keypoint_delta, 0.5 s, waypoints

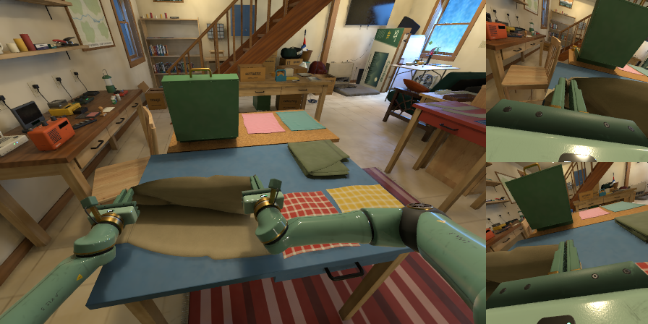R 37 397 474, -18 6 98, 98 0 18, 3. L -382 438 455, -17 8 98, 99 0 17, 10. Base. Head -20 34. Camera 1331, 0 57 82, 100 0 0

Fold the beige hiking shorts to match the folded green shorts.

R508545456505496501496496499 L503509481496518497505518499 B500500500 E499503
